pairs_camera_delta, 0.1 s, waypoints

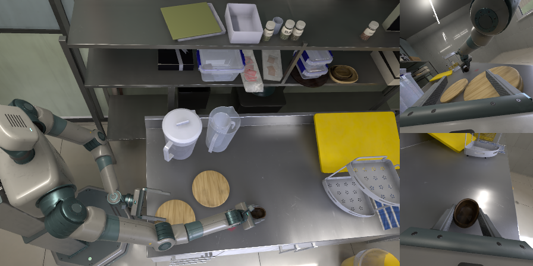R 323 438 1518, 66 11 74, 32 85 -42, 64. L -172 371 1400, 99 16 0, -16 98 -7, 118. Camera 1523, 11 -48 -87

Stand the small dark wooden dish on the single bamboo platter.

R: position x=-54 y=-46 z=-22 rotation rx=+0.5 ry=-2.7 rz=-4.8 grip=-10 | L: position x=+1 y=+0 z=+0 grip=-1
